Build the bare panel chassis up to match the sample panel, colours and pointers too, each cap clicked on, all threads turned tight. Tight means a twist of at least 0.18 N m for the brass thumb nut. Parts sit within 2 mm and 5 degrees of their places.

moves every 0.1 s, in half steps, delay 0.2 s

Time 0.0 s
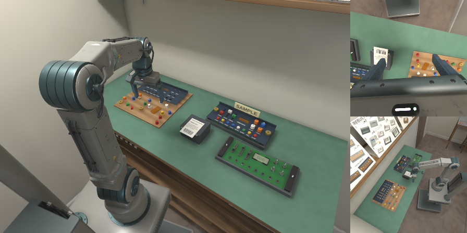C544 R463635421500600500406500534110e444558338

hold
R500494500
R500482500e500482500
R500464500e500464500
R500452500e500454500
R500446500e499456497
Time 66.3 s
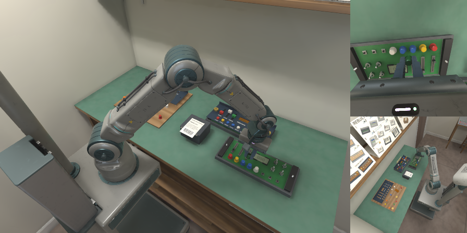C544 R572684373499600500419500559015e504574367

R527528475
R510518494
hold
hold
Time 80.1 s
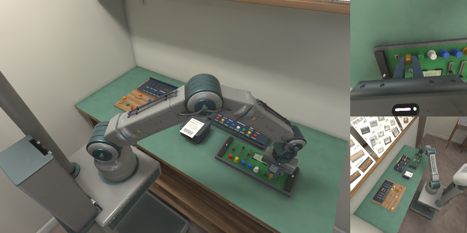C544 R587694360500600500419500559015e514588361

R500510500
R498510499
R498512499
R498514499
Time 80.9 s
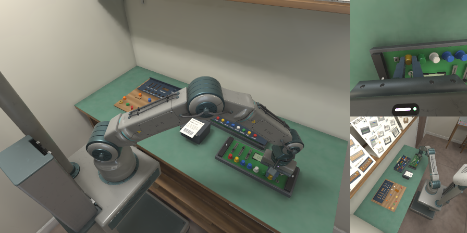C544 R587697360501600500419501559015e515589361

hold
R498494499
hold
hold
R498498499499500502510
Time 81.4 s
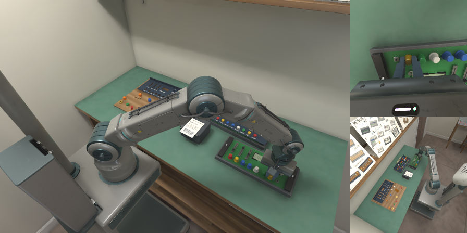C544 R587697360501600500419500559015e514589361

R498500499499500502504
hold
R497500501502500501500
hold
R500500500
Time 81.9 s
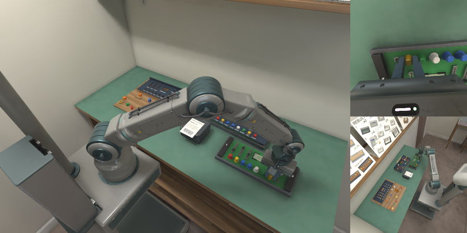C544 R587697360500600500419500559019e514589361

hold
hold
hold
R500478500
R496456505
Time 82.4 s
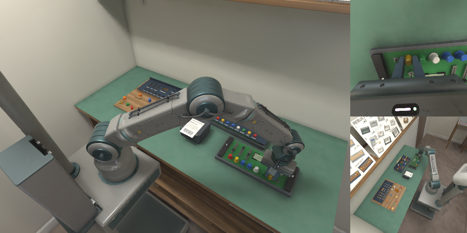C544 R587697360500600500419500559019e515589361

R475440521
R450440541500500500504
R424458564
R406484577
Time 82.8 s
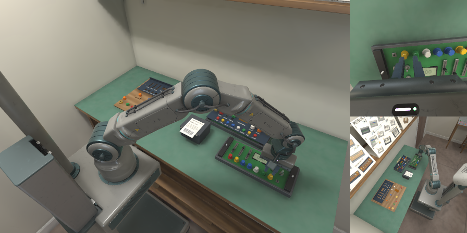C544 R582686364500600500419500559023e508580364

R397498587
R397500587
R396498586
R396498584
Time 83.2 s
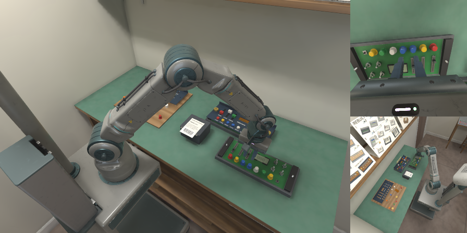C544 R562684382500600500419500559023e497567372

R398498585
R398500585499500502500
R397500587
R397500587
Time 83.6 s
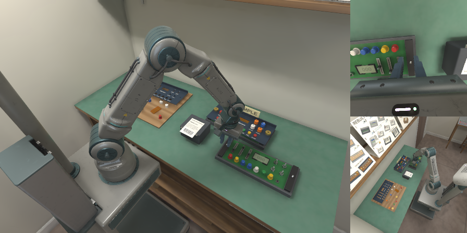C544 R540684400500600500419500559023e486559382

R398498585
R396498584
R396500584
R398500585
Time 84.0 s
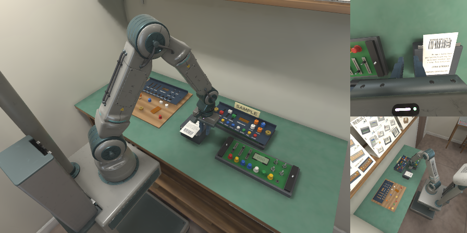C544 R518684418500600500419500559023e474554391

R398500585
R398500585
R398500585500500500500
R398500585
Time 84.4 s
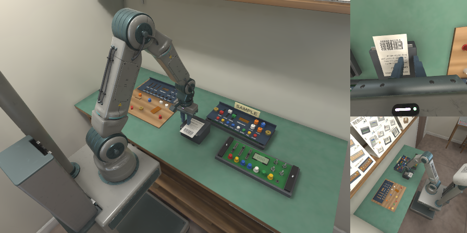C544 R496684436500600500419500559023e464553400

R397500587
R399502583
R411518573
R428536559
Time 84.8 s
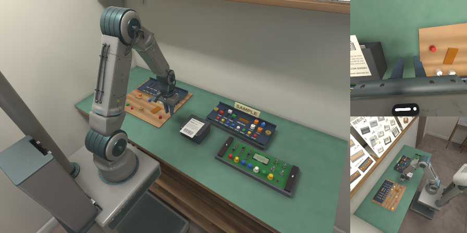C544 R475684455500600500419500559023e453554409

R459544536
R484542515
R497526501
hold
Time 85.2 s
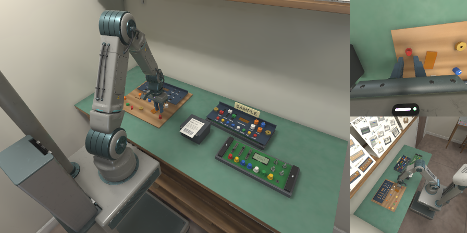C544 R465692463500600500419500559023e450559419

hold
hold
hold
hold
R500518500
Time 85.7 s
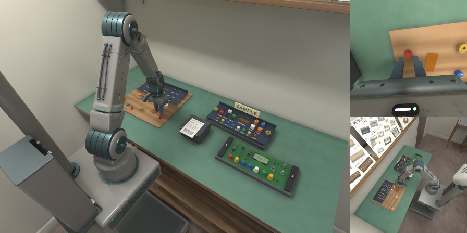C544 R465693463500600500419500559023e451560420

R501536498
R501544498
R501538498
R500524500
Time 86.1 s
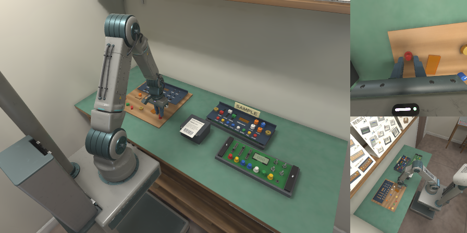C544 R465699463500600500419500559023e452563424

hold
R500500500
R500498500500500500477
hold
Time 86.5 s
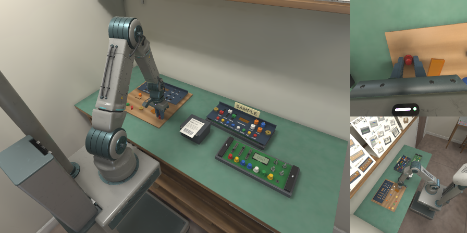C544 R465702463500600500419500559023e453565426

R500500500
hold
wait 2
R500480500
R503456499
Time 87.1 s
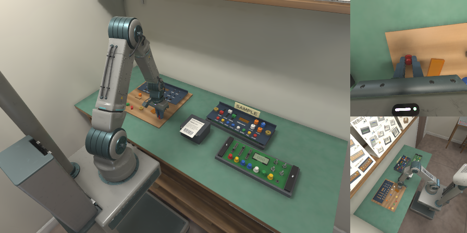C544 R465702463500600500419500559015e453565426

R508428493
R521414483
R551430458
R582462433
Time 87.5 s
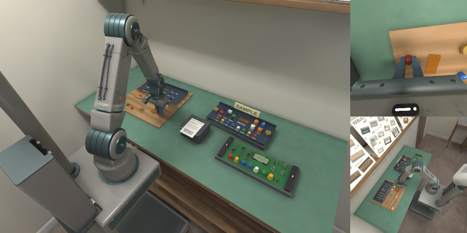C544 R466691462500600501419500559015e451557416

R597486420
R601496417
R599500416
R601500417
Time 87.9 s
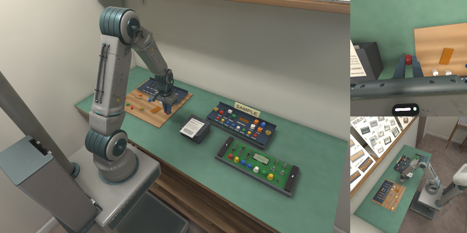C544 R483684448500600500419499559015e459553404

R603500418
R601500417
R601500417
R601502417
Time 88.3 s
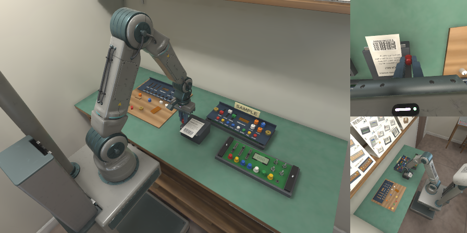C544 R504684430500600500419500559015e469553395

R600502419
R598500418
R599500416
R601500417
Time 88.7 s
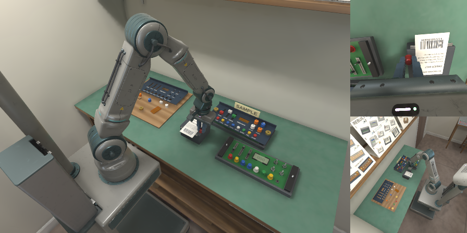C544 R525684412500600500419500559015e480556387

R603500418
R600500419
R598502418
R601502417
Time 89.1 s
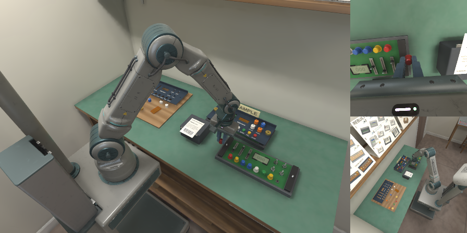C544 R547684395499600500419500559015e491562378

R601500417
R601500417501500498500
R601500417
R598502418
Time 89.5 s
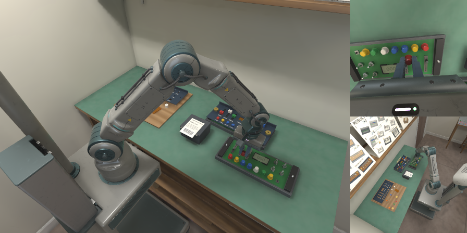C544 R568684377499600500419500559015e502571369

R590506425
R579512435
R554522457
R529526476
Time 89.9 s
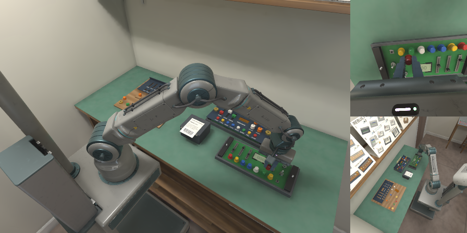C544 R588684360500600500419500559015e512585361

R511518492
hold
hold
hold
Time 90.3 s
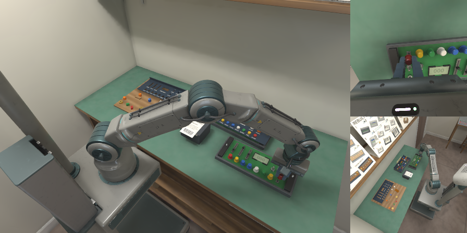C544 R594689355500600500419500559015e515591359

R499512502
R499522502
R500528500
R500524500
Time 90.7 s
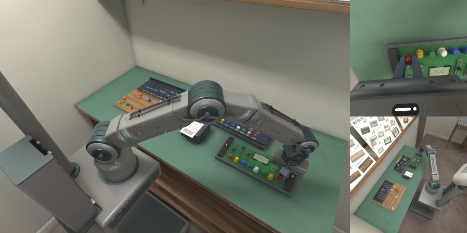C544 R593691355500600500419500559015e516592359

R498518499
R498514499
R500512500
R500512500
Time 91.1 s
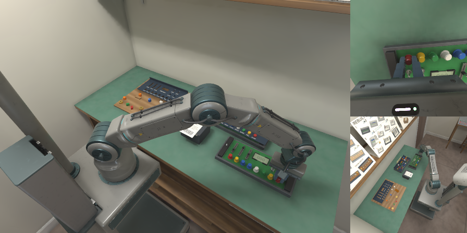C544 R593695355500600500419500559015e517594359

R500512500
R500516500
R500516500
hold
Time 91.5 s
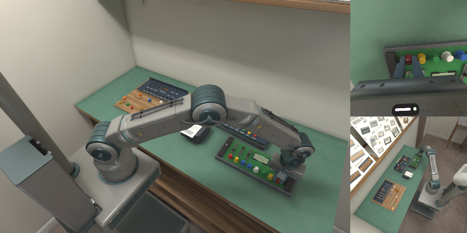C544 R593696355500600500419500559015e517595359

R502508501
R502500501
R502498501
hold
hold
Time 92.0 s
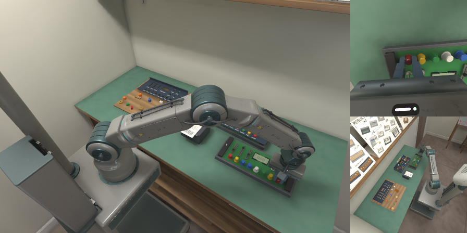C544 R593696355500600500419500559015e517595359

R500496500
hold
R502494501
hold
hold
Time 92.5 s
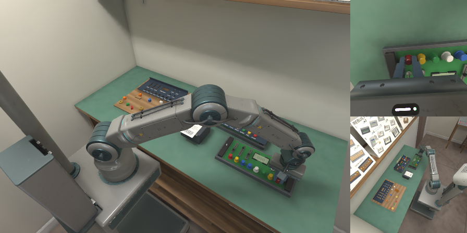C544 R593696355500600500419500559015e517594359

R502498501500500500510
R500500500500500500504
hold
R500502500
hold
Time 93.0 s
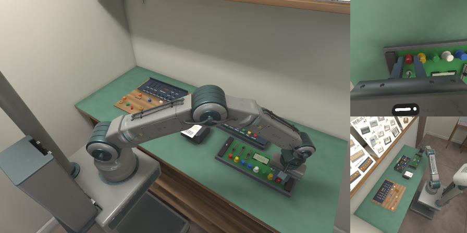C544 R593696355500600500419500559019e517595359

hold
hold
hold
R498480499
R496458505
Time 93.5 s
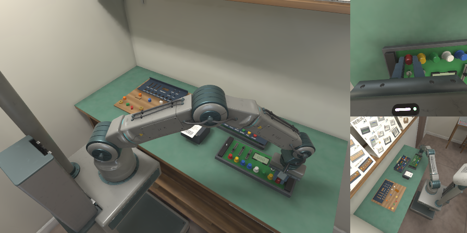C544 R593696355500600500419500559019e517595359

R476440522
R451442543500502500519
R427460565
R411484582500504500500
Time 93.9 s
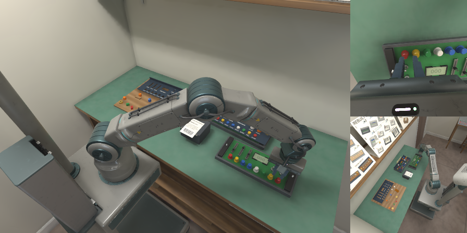C544 R589686360500600500420500559037e512585362

R404498587
R402500586499504502500
R402498586
R403498589502504501500
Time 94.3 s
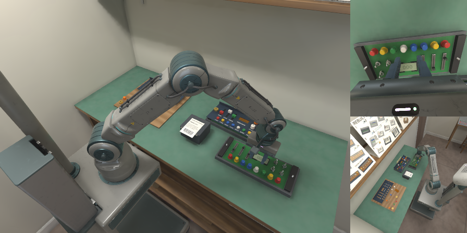C544 R569684378501600500421501561038e501571371

R403498589502504501500
R402500586499504502500
R402500586
R404500587499504502500
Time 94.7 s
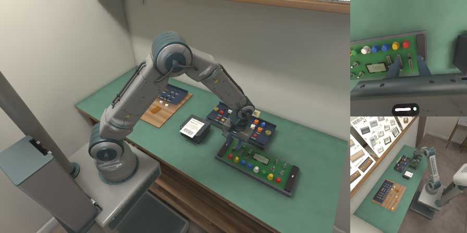C544 R548684396500600500423500564038e490562381

R404498587
R404498587500504500500
R401500588
R401500588502504501500
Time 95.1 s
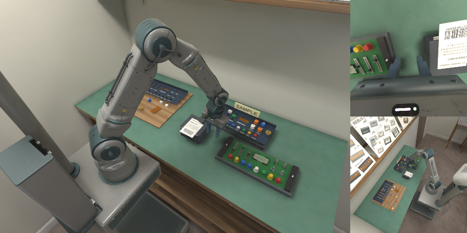C544 R528684415500600500425501566038e479557390

R404500587
R405500586500504500500
R404500587
R401500588499504502500
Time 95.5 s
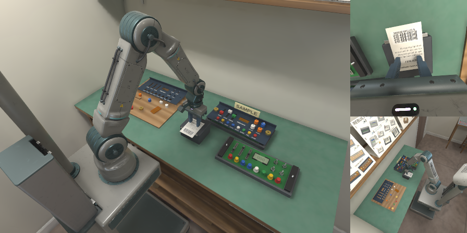C544 R508684434501600500426500568038e468555400

R404498587
R404500587500504500500
R404500587
R403500589502504501500
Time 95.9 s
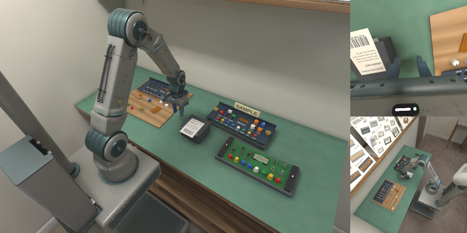C544 R487684453500600500428501570038e458555409

R404500587
R405504584500504500500
R416520575
R434536562
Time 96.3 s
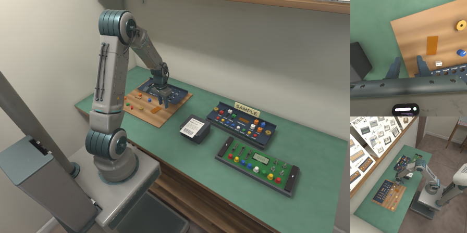C544 R466684471500600500430500572038e448558419

R463544536
R485540513502502501500
R497524501
hold
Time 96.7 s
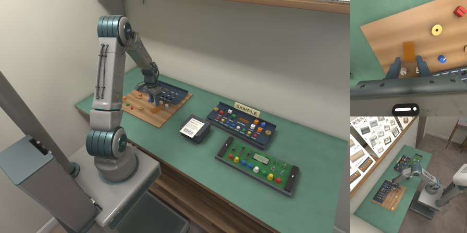C544 R457692480500600500431500572038e444565428

hold
R501500498
hold
hold
R500520500
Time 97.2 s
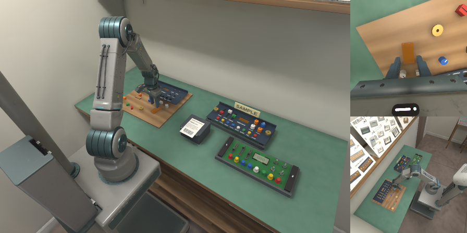C544 R457693480500600500431500572038e444565428

R500540500
R500548500
R500542500
R501524498
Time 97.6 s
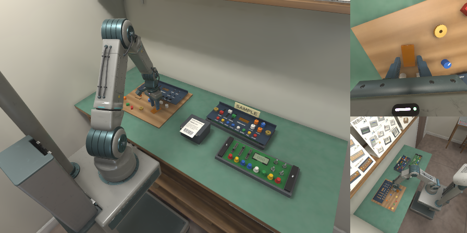C544 R457700480500600500431500572038e445569432

R502508501
hold
R500500500500500500462
hold
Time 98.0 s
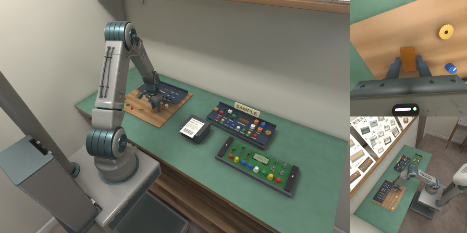C544 R457703480500600500431500572038e445571434

hold
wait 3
R500480500
R501458498
R504428495500502500500
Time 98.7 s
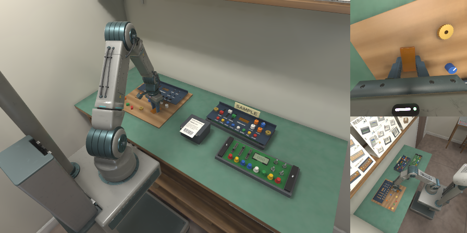C544 R457703480500600500431500572031e445570433

R515414487500504500500
R547426467500514500500
R578454442499524502500
R597480431499530502500
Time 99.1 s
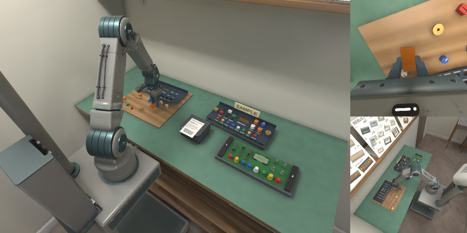C544 R459688478500600501433500574031e445561423

R601494426498532499500
R600500423498532499500
R600500423500530500500
R602500424500530500500
